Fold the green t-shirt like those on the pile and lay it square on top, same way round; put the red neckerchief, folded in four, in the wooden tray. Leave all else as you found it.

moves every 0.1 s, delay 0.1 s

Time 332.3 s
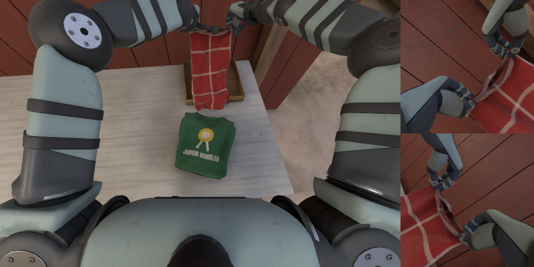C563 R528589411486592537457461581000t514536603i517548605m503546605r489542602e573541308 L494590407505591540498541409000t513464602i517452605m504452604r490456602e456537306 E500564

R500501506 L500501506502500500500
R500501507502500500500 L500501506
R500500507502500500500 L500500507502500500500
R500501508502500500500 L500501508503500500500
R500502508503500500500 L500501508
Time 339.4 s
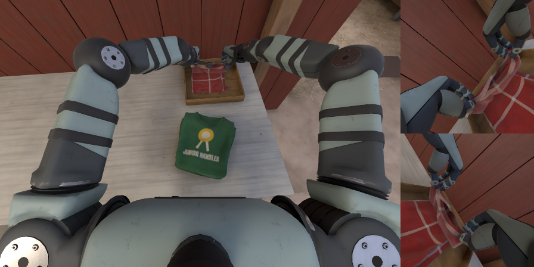C563 R528626403489597520462477589000t514536603i517548605m503546605r489542602e572555313 L493626401508597523494523403000t513464602i517452605m504452604r490456602e455553312 E500564

R500509490496500500500 L499510489497500500500
R500509490496500500500 L499510490497500500500
R499509491497500500500 L499509491497500500500
R500509491498500500500 L500509491497500499500
R500509491497500500500 L500509491497500499500
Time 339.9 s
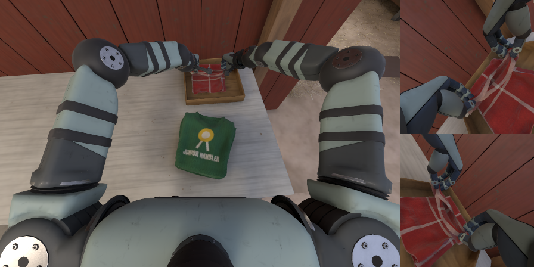C563 R528631398489598514462483591000t514536603i517548605m503546605r489542602e573556313 L493632396508598517494517402000t513464602i517452605m504452604r490456602e454553312 E500564

R500509492497500500500 L499509492497500500500
R499508492498500499500 L499509492497500500500
R500508492498500499500 L499509492498500500500
R500507493498500500500 L499508493498500500500
R500507493497500500500 L499507493498500500500
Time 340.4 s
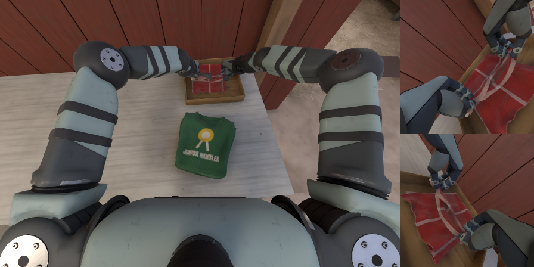C563 R528636394490599509461488591000t514536603i517548605m503546605r489542602e573557313 L493637392509599512494512401000t513464602i517452605m504452604r490456602e453555313 E500564

R499507493 L500506493498500500500
R499506493498500500500 L499506494498500500500
R500506494498500500500 L499506494498500500500
R500505495498500500500 L499505494498500500500
R499504495 L499504495
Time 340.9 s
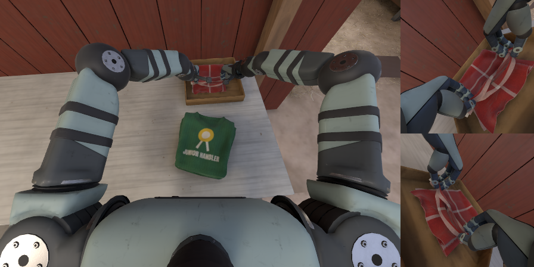C563 R528641392490599505461491592000t514536603i517548605m503546604r489542602e574558313 L493641389509599508494508400000t513464602i517452605m504452604r490456602e453556313 E500564

R499502496499500500500 L499502497499500500500
hold
hold
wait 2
R499498500 L500499499
L500499500
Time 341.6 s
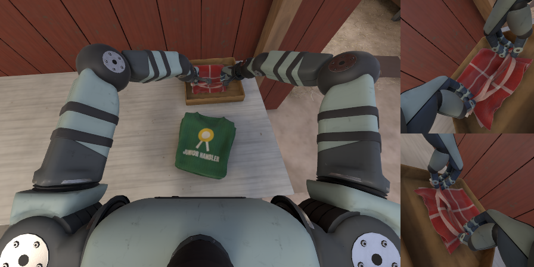C563 R528642391490599504462493592000t514536603i517548605m503546604r489542602e574558314 L493642389509599506494507400000t513464602i517452605m504452604r490456602e453556313 E500564

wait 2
R500499499 L500499498
hold
R500500498 L500500498
R500501497 L500501497
R501502497 L500502495
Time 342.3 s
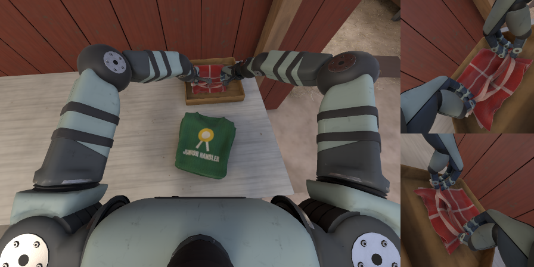C563 R528642391490599504462493592000t514536603i517548605m503546604r489542602e573558314 L494643389509599506494507400000t513464602i517452605m504452604r490456602e454556313 E500564

R501503496 L501503494500499499500
R501503495500499500500 L501503494
R501503495 L501504494
R501503496500499500500 L500503495
R500503496 L500503495
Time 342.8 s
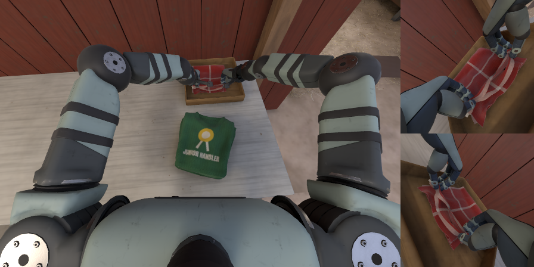C563 R529644389490599504461493592000t514536603i517548605m503546604r489542602e575559313 L495645386510599506495507400000t513464602i517452605m504452604r490456602e453557313 E500564

R500502496t500509496i500491497r500501500 L500502496500499500500t501492497i500507498m500502500r500499501
R501500496t500502499i500496499m500500499r500504500 L499500496t500499500i500503499m500499500r500496501
R501499496t499494501i501502500m500504501r500507500 L500499496t499508502i501497500m499496501r500492500
R501499496t499489502i500506500m500508501r500511500 L499499496t499513502i501493501m499493501
R501499496t499491502i500504500m500505501r500507500 L499499496t499511502i501494501m500496501r500494500
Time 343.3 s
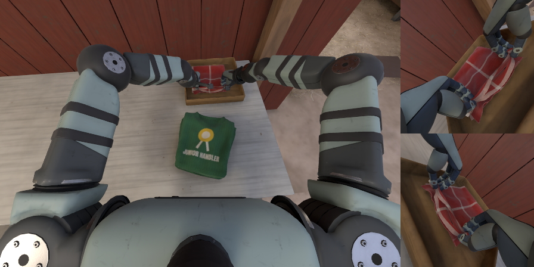C563 R529645388490599503460493591002t513534603i517548605m503548605r489547602e576559313 L495646385509599506496507400003t513467603i517451604m504450605r490451602e453557313 E500564

R501499496t499491501i500506500m500506500r500507500 L499499497t500509501i500494501m500495501r500494500
R500499495t500497500i500502500m500501500r500502500 L499500496t500503500i500498500m500498500r500497500
R500499496t500495500i500505500m500504500r500505500 L499500496t500504500i500496500m500495500r500495500
R501500497t500493500i500507500m500506500r500507500 L499499497t500505500i500495500m500494500r500494500
Li500495500m500495500
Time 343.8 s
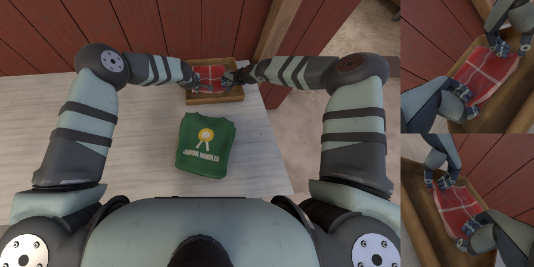C563 R530645386490599503460493591021t513522605i517556605m503556605r489557602e577558313 L495646383510599506496507400023t512479604i518443605m503442605r490442602e453556313 E500564

hold
R499499498m500502500
hold
hold
hold
R500498498t500498500i500502500m500502500r500502500 L499498497t500503500i500498500m500498500r500498500
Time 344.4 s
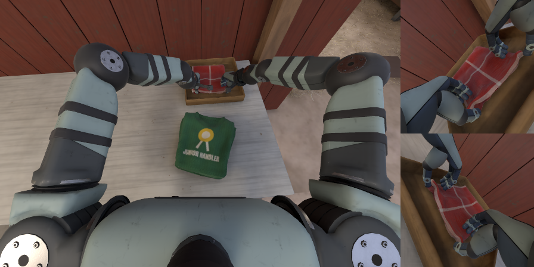C563 R530645386490599503460493591030t512518605i517561605m503561605r489561602e577558312 L495646383510599506496507400029t512481604i518439605m503439605r490439602e453556313 E500564

R501497497 L499497496t500502500i500499500m500499500r500499500
R501497496t500495500i500505500m500505500r500505500 L499497496t500505500i500496500m500496500r500496500
R501496496 L499496496i500496500m500496500r500496500
R500492497 L499492496
R500487497 L500488497
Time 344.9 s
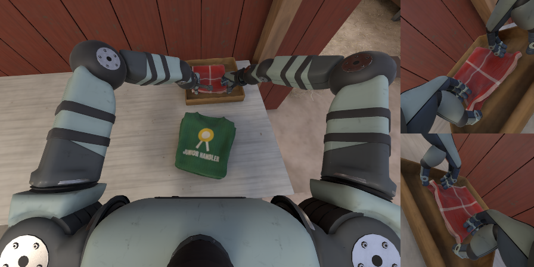C563 R531644385490599503460493591039t512514605i518565605m503565605r489566602e578557312 L495644382510599506496507400038t512486604i518435605m503435605r490435602e452554313 E500564

R499482497500501500500 L499483497
R500479496t500499500i500501500m500501500r500501500 L499479496t500501500i500499500m500499500r500499500e496489497
R501477495500502500500t500495500i500504500m500504500r500505500e505490495 L498477495500500501500t500505500i500496500m500496500r500496500e495488497
R502477495500503500500i500505500m500505500 L497477494i500495500m500495500r500495500
R504477495500503500500 L496477493
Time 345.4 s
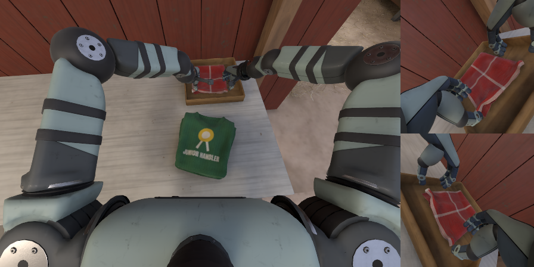C563 R532632383490599504463493593046t512510605i518569605m503569605r489570602e581550309 L494633380509599507496507400045t512490604i518431605m503431605r490431602e449546310 E500564

R507477494500502499500 L493477492500499501500
R509478494500502499500 L491478492
R510480493500503499500 L491481491
R509484494 L492484492
R508487496500502500500 L493487494500499501500
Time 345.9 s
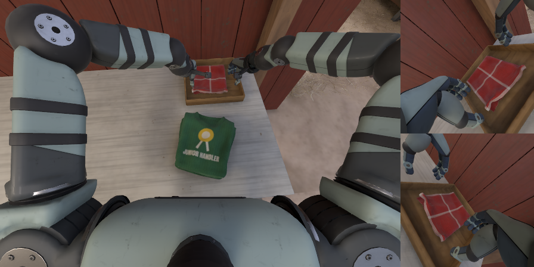C563 R536622381491599504467493594050t512508605i518571605m503571605r489571602e585543305 L491623377508599507497507400049t512491604i518430605m503429605r490429602e446539307 E500564

R504493497500501500500 L496493496
L498498498500500500500
hold
R499499499
R499498498t501499500i500501500m500501500r500501500 L499498498t501502500i500499500m500499500r500499500
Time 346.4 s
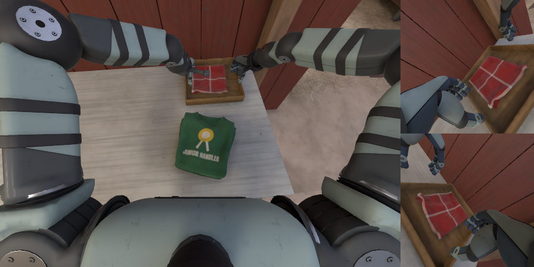C563 R538620380491599504468493595050t512508605i518571605m503571605r489571602e586541303 L489621375507600507497507400049t512491604i518430605m503429605r490429602e444536305 E500564

R501494496501501500500t501495500i500504500m500504500r500505500 L495494495t501505500i500496500m500496500r500496500
R504489493501502499500t500492500i500508500m500508500r500508500 L491490492501501501500t500508500i500492500m500492500r500492500
R506485490501502499500t500489500i500510500m500510500r500510500 L487487490t500510500i500490500m500490500r500490500
R506484489501502499500t500488500i500510501m500511500r500511500 L484486488t500512500i500489500m500489500r500489500
R507483488500503499500t500489499i500509500m500511500r500509500 L483484487500501501500t500512499i500490499m500489500r500491500
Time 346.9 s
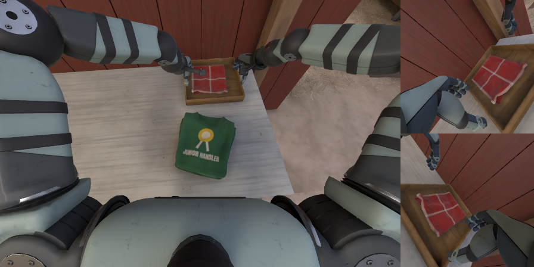C563 R540615377492599506470492595067t512499605i518580605m503579605r489580602e588538300 L485616372506600508496508400066t512500605i518421606m503421606r489420602e441533303 E500564

R508483487500503499500t500492498i500506499m500509500r500509500 L481483486i500492499m500491500r500491500
R509483486501503499500t500496499i500504499 L480483485501501501500
R510483485501504499500i500503499 L479483484
R511483484501504498500 L477484483501501501500t500501500
R512484484501504498500 L476485483500501502500
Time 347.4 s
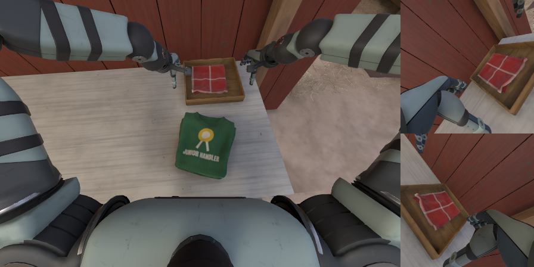C563 R545606370494600508477491597081t512489603i518588605m503590605r489590602e593532293 L475607364505599509494509401081t512510603i518412605m503411606r489410602e430525295 E500564

R512486483500503499500 L476485482
R512487483500503499500e511497486 L477486482500501501500e476496482
R513487483500503499500 L477487482
R513488484500503499500 L476488483500501501500
R513490484500503499500 L477488483
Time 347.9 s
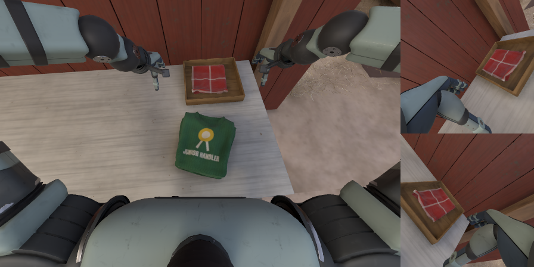C563 R553599362496600509482491598081t512489603i518589604m503590605r489591602e599528284 L462600355503600509492509401081t512510603i518412605m503410606r489410602e417521284 E500564

R512491484500503499500 L478489483500500501500
R512492485500503499500 L480491484500500501500
R511494486500502499500 L482493486500501501500
R510495488500502499500 L484494488500501501500
R508496490 L486495490
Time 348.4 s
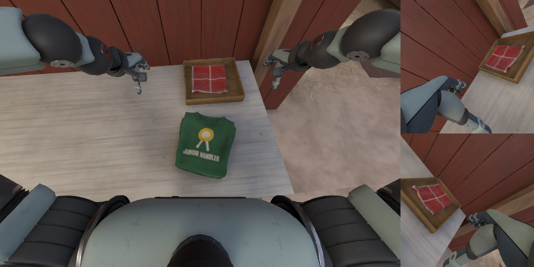C563 R559595355498600509487491599081t512490603i518589604m503590605r489591602e605527276 L452595347502600509491509401081t512510603i518412605m503410606r489410602e407520273 E500564

R504497494 L492497493
hold
hold
hold
R500500499
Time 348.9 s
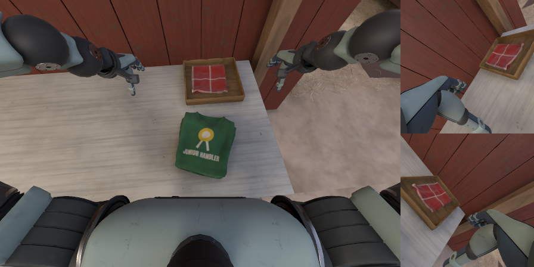C563 R561594353499600509488491599081t512490603i518589604m503590605r489591602e606527273 L449594345501600509491509401081t512510603i518412605m503410606r489410602e403521269 E500564

hold
hold
hold
R501500499
hold
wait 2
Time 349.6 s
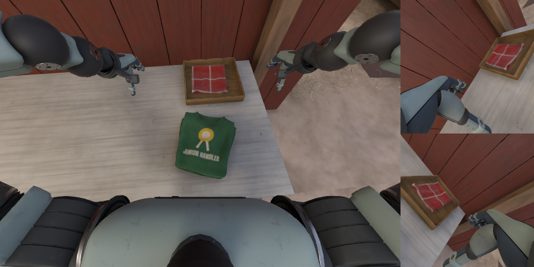C563 R561594353499600509488491599081t512490603i518589604m503590605r489591602e607528273 L449594345501600509491509401081t512510603i518412605m503410606r489410602e403521269 E500564

hold
hold
hold
hold
hold
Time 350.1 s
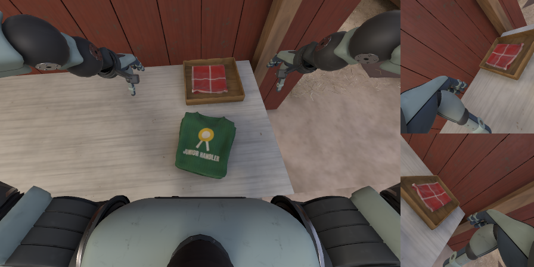C563 R561594353499600509488491599081t512490603i518589604m503590605r489591602e607528273 L449594345501600509491509401081t512510603i518412605m503410606r489410602e403521269 E500564

hold
hold
hold
hold
hold
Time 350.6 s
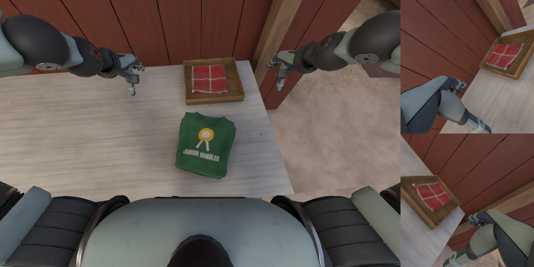C563 R561594353499600509488491599081t512490603i518589604m503590605r489591602e607528273 L449594345501600509491509401081t512510603i518412605m503410606r489410602e403521269 E500564

done
